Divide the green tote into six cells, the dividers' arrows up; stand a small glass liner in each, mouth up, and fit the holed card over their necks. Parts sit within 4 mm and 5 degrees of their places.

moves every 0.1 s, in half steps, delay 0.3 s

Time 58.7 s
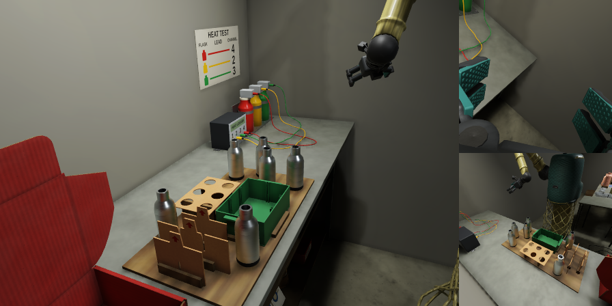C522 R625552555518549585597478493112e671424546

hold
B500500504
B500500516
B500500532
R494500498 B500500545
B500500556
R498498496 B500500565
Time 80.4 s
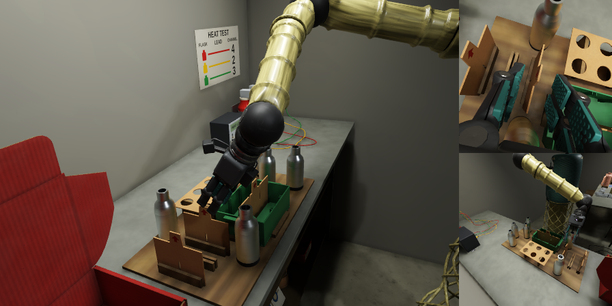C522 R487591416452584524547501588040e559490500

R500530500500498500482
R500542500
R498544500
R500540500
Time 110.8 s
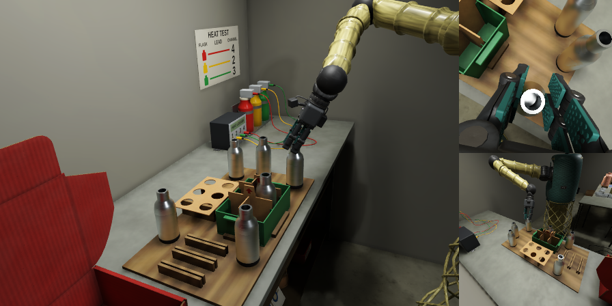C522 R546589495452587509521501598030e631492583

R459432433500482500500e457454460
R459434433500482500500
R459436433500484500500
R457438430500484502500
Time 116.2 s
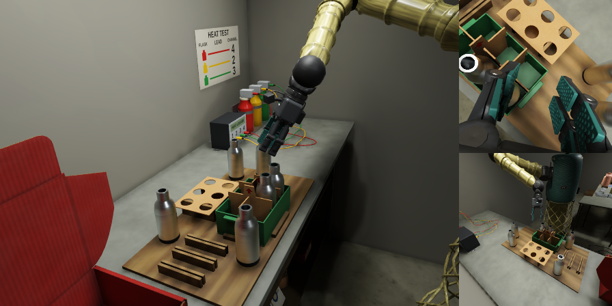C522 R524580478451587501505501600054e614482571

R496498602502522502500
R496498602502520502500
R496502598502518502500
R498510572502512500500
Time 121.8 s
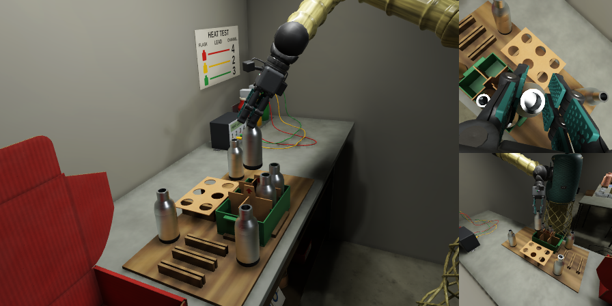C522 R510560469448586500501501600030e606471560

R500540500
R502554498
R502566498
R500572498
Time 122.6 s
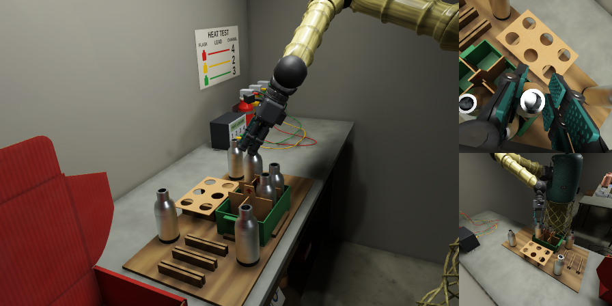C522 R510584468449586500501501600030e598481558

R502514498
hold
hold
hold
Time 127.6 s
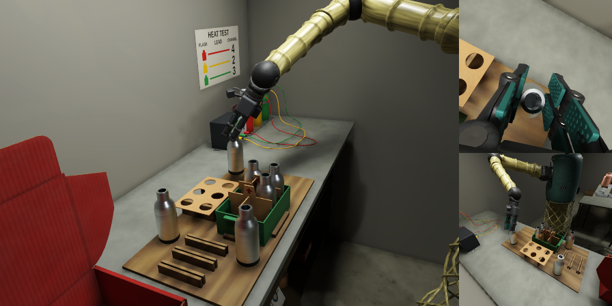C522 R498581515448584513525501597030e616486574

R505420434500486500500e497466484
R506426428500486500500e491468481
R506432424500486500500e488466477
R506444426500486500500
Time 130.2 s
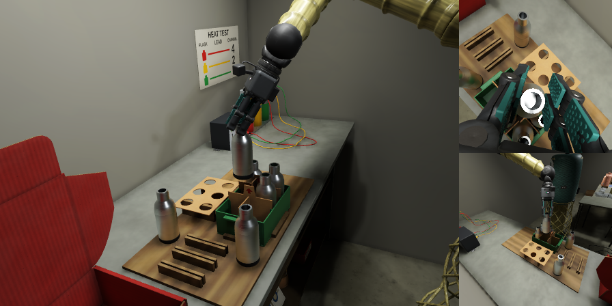C522 R502558454446584495493501600030e596468550

R502540500
R502540500
R500552498
R500566498
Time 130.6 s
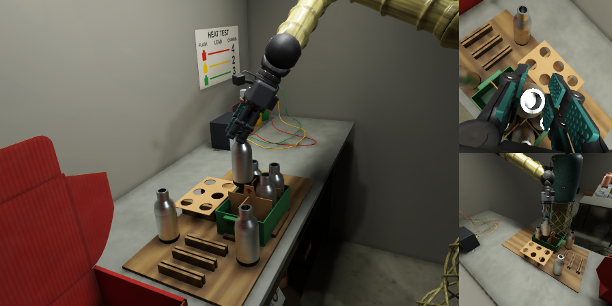C522 R502566454446584495493501600030e593471549

R500576498
R502572500
R502558500
R502540500
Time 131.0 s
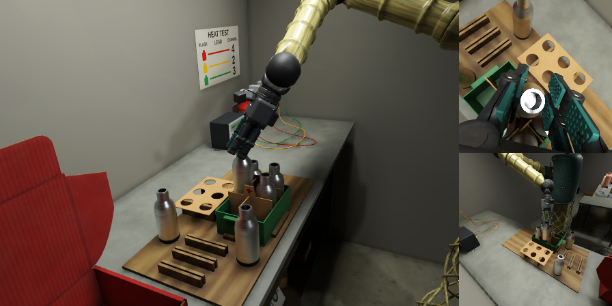C522 R502579454447584495493501600030e589478548

R502522498
R502512498
hold
R500502500
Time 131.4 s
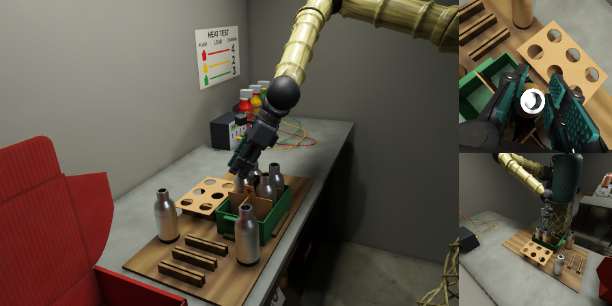C522 R502591454447584495493501600030e586484547

hold
hold
R500500500
hold
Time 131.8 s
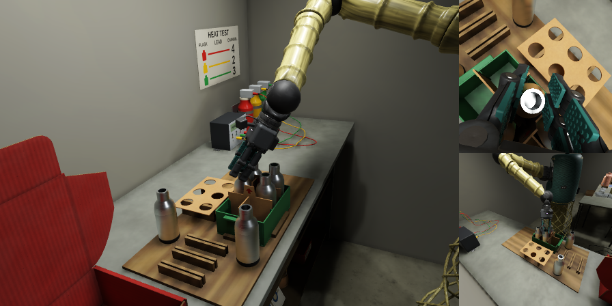C522 R502592454447584495493501600030e585484547

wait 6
R500500500500500500512
hold
hold
hold
hold
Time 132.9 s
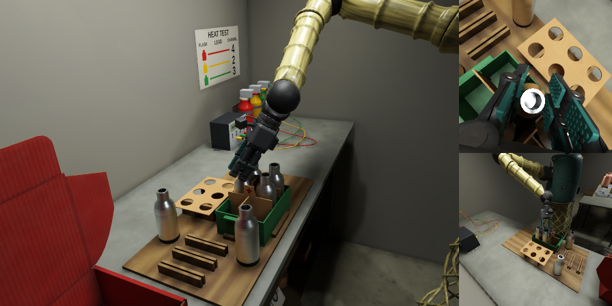C522 R502592454447584495493501600039e586484547

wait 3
R500498498
hold
R502498498
hold
hold
R500496500
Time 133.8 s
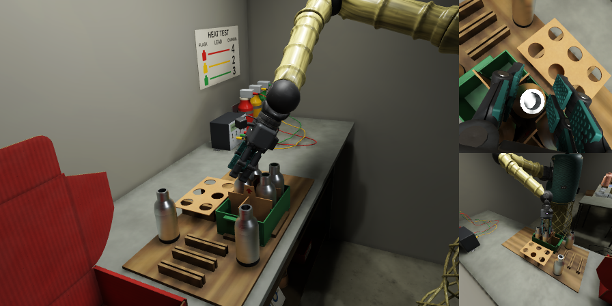C522 R502592454447584495493501600042e585484547

R500482498
R500468498
R496462498
R488462495500500498505
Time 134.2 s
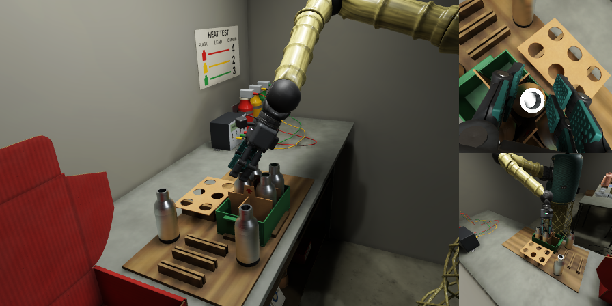C522 R502590454447584495493501600042e586483547

R465470485500500500500
R444480475500498500510
R424486468502496502500
R412488465500496504504
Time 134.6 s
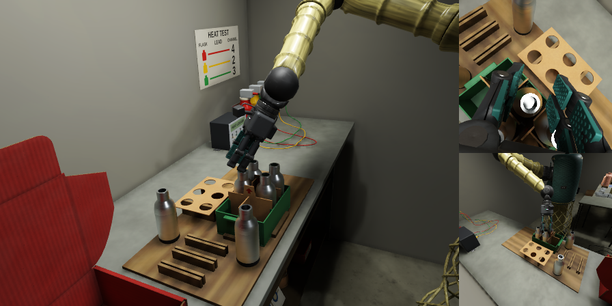C522 R499582452447584495493501600047e586478545

R409490463500496504500
R407490463500496504500
R407494461500496504500
R409496461500496504500
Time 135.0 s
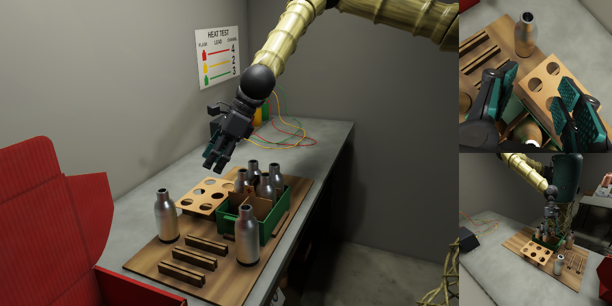C522 R480580445446584493490501599056e578479534

R411500463500496504500
R414502465500496504500
R436510475
R459514485
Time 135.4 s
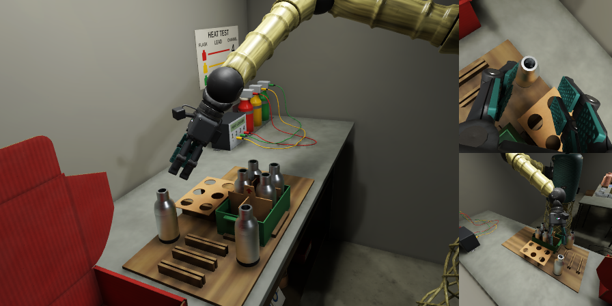C522 R460579437445583492487501599056e569483520

R483510493
hold
R500498500
hold
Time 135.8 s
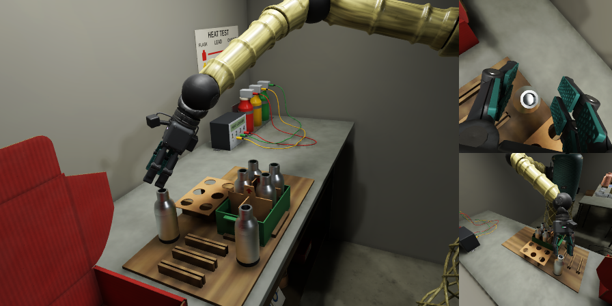C522 R450581433444583491486501599056e564488513

R500504500500500500491
R500520500
R500536500500500500492
R500544500
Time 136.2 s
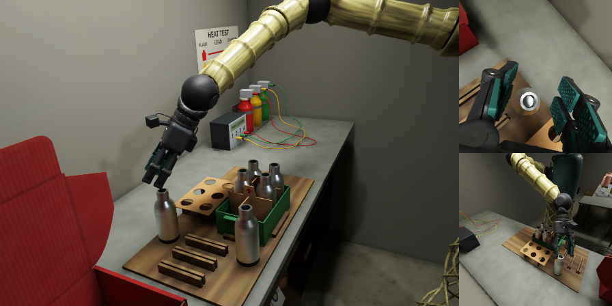C522 R450582433444582491486501599054e564488513

R500544500
R502530500
R502518500
hold
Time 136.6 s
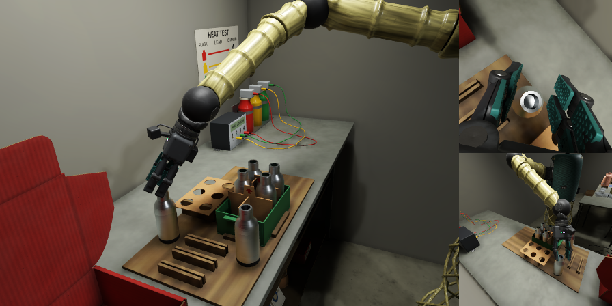C522 R449590433444582491486501599046e562492512

hold
R500498500500500502476
hold
hold
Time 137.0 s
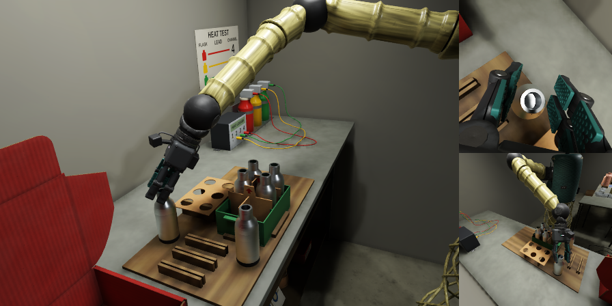C522 R450593433444582491486501599046e562494512

hold
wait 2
R504480498
R510458501
R524434502
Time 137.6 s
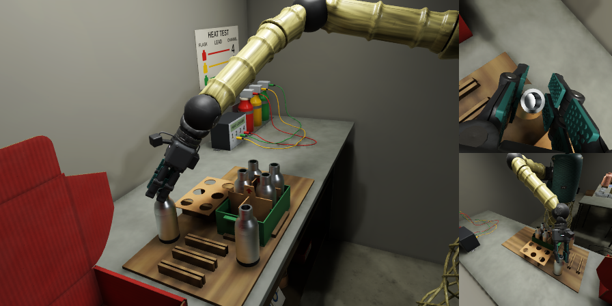C522 R450593433443582491486501599030e562493512

R540418503
R550408506e535446539
R554408508
R556410508
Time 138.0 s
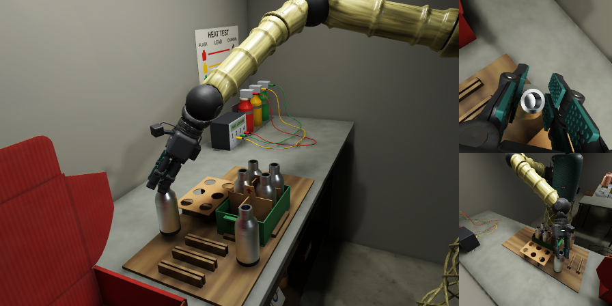C522 R453582433443582491486501599030e566485516

R560416507
R564432507
R566450507
R569474510
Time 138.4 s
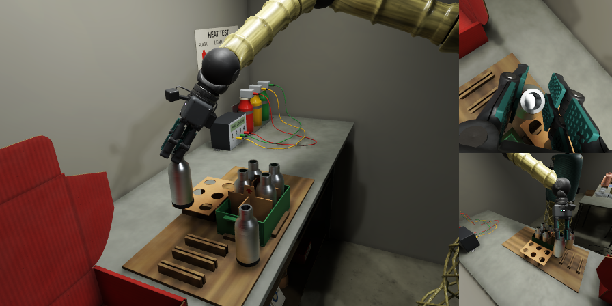C522 R465562435443582491486501599030e575473525

R577494510
R583504511
R579510510
R554520506500498498500
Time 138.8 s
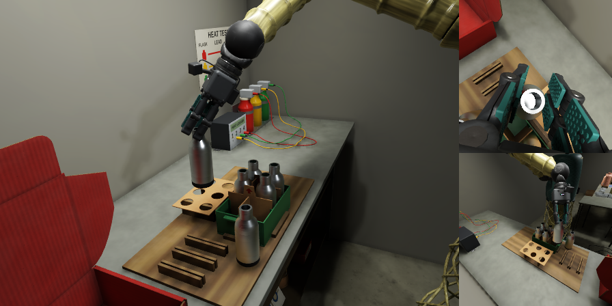C522 R480553437443581491486501599030e584466533

R524526502
R506522498
R502508498
hold
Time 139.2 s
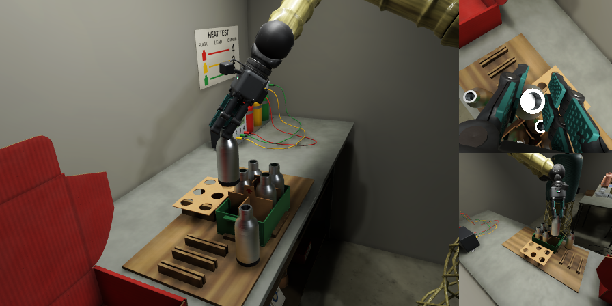C522 R494556439443582490485501599030e588465538

hold
R500510500
R498524498
R498534498
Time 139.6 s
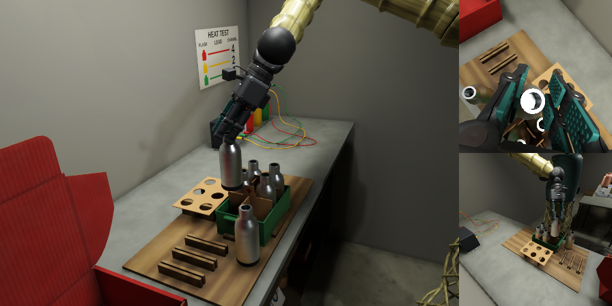C522 R495558439443582490485501599030e587466538

R500538498
R502538500
R502540500
R500552500e482534499
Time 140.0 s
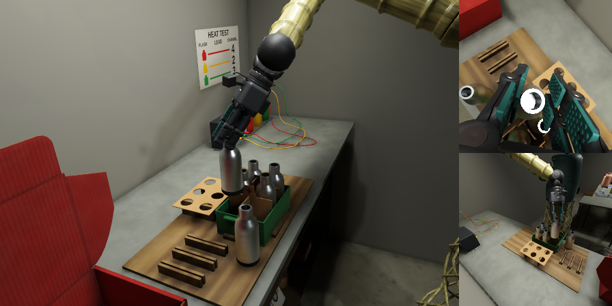C522 R494564439443582491485501599030e585469537

R500566500
R500574500
R500572498
R502558498
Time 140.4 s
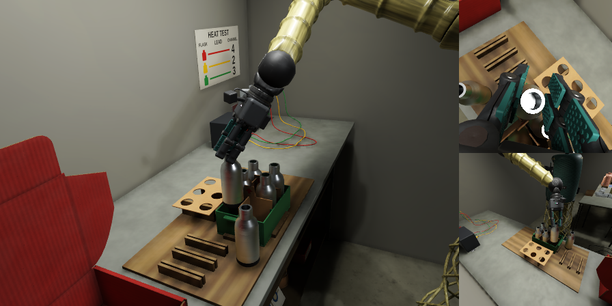C522 R495575439443582491485501599030e581476537

R502540498
R502524498
R502514500
hold
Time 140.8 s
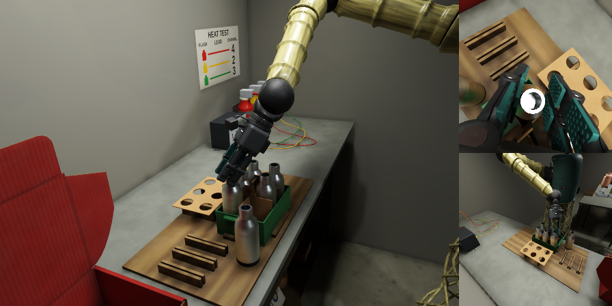C522 R494589439443582491485501599030e577483535

R500502500
hold
hold
R500500500
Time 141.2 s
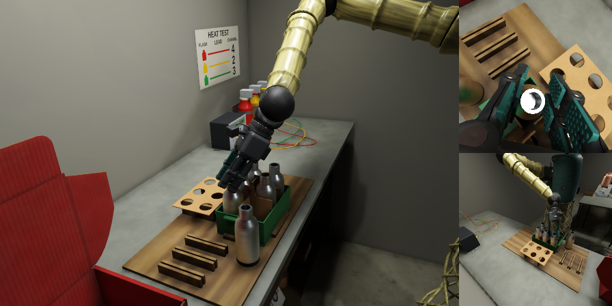C522 R495592439443582490485501599030e577484535

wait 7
R500500500500500500512
hold
hold
hold
hold
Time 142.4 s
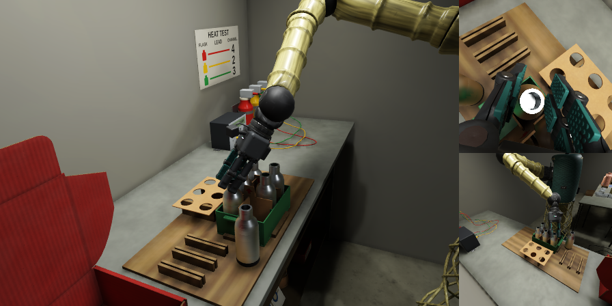C522 R495592439443582490485501599042e577484535

hold
R500482498
R500466498
R502458496
R505460488500500500508
R509466467500496498500
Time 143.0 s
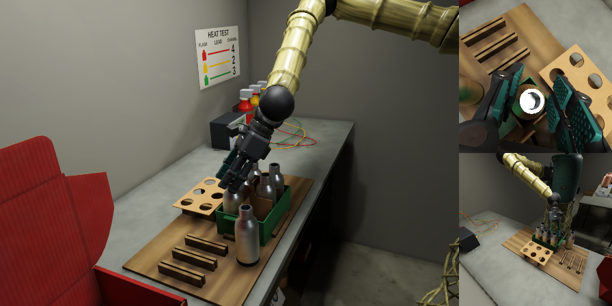C522 R494589439443582490485501599042e578482536

R513474441502492498513
R518482421502488496500
R521488411500484494500
R523494410500484496500
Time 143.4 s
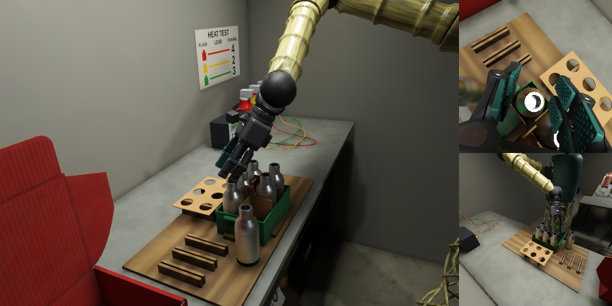C522 R496581433444582489483501598053e577477532

R523500416500486496500
R515508437500490496500
R509514461500494498500
R505510484
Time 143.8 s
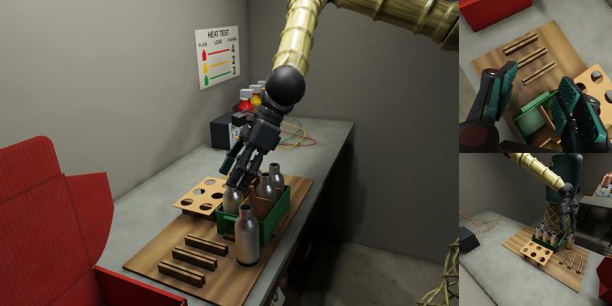C522 R501579414448584484472501596056e572474519

hold
hold
R500500500
R500504500500500500491
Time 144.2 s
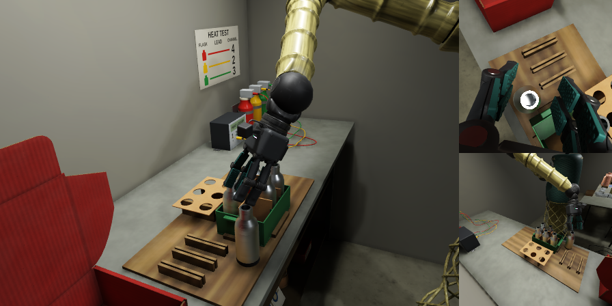C522 R502581407450585482468501595056e570475515

R500520500
R500536500500500500492
R500544500
R500544500
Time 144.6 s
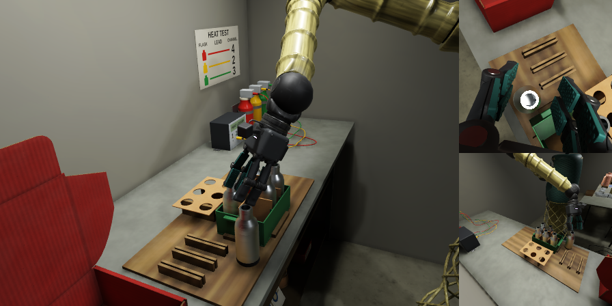C522 R502582407450585482468501595049e569476515

R500532500
R500516500
R502506498
hold
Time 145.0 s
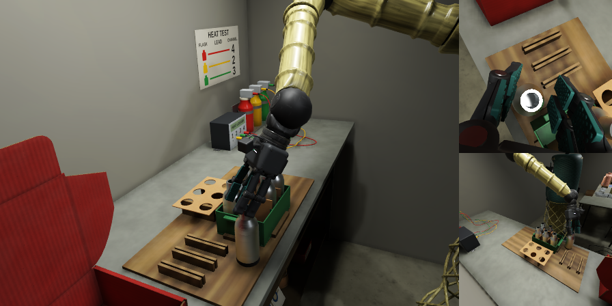C522 R502591407450585482468501595046e566481514

hold
R500500500500500500475
hold
hold
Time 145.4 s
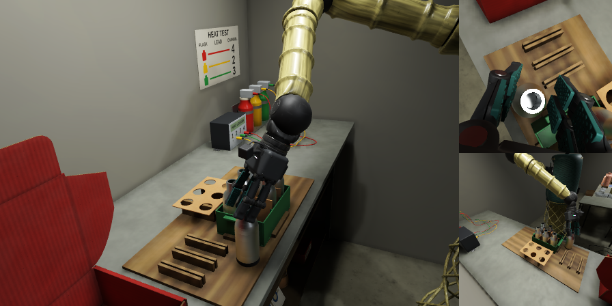C522 R502593407450585482468501595046e566482514

hold
hold
hold
R500482500
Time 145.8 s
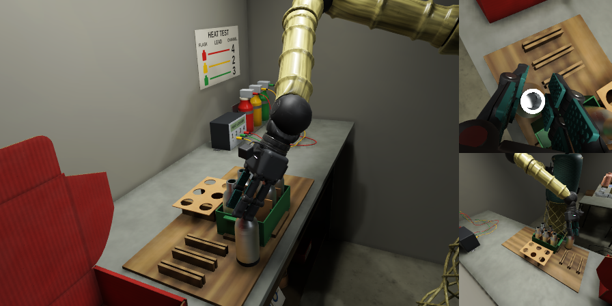C522 R502593407450585482468501595030e566482514

R500460500
R502432502500502500500
R504410504500504500500
R504400506500506500500e531448516
R501402508500508500500
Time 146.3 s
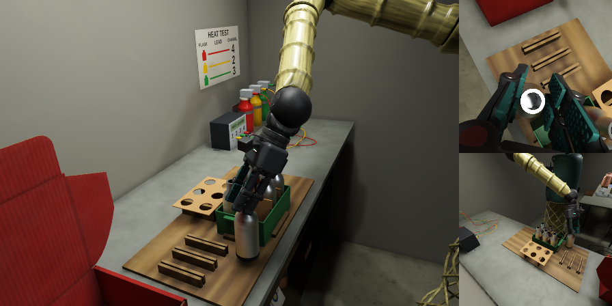C522 R502584407450585482469501595030e569477515

R503410512500506500500
R507418519500506500500
R510438527500506500500
R511458535500504500500
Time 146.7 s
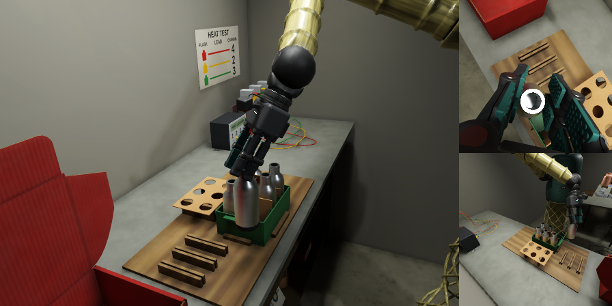C522 R503563409449585484473502596030e576465519

R514480551500504500500
R519494564500506498500
R519504566
R517510560502502500500
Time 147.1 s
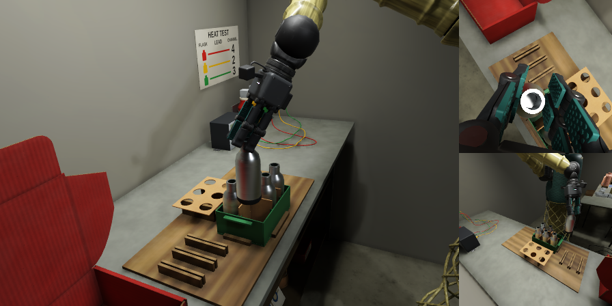C522 R506554418448584486477502597030e583460527

R511520537
R505524514
R502516502
R500504498
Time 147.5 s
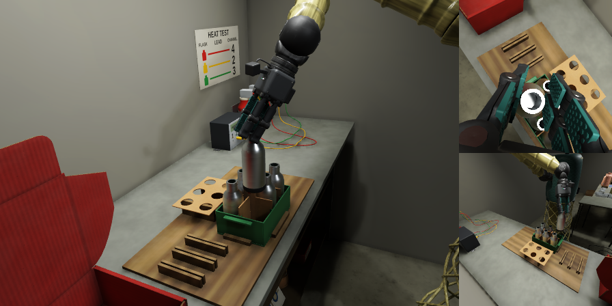C522 R509556430448584488479501598030e589462536

hold
hold
R500510498
R498522498
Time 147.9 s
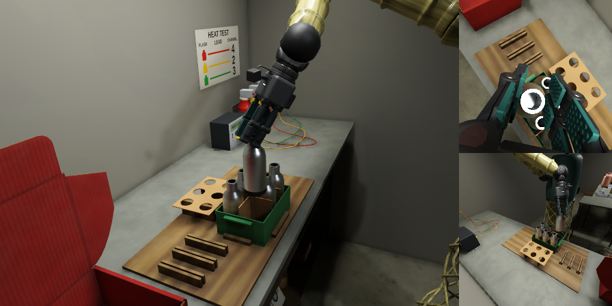C522 R509558431448585488479501598030e588462536

R498532498
R500538500
R502540500
R502540500
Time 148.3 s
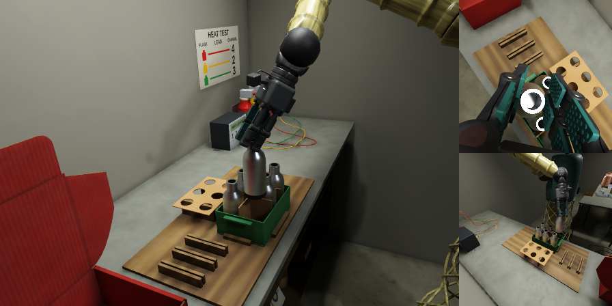C522 R509563430448585488479501598030e587464536

R502552498e480534498
R500566498
R500576500
R500572500
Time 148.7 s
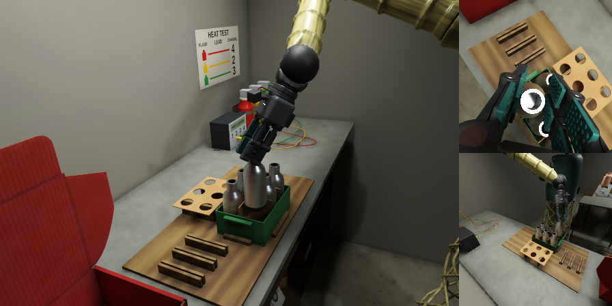C522 R509573430448585488479501598030e583470535

R502556498
R502540498
R502524500
R500512500
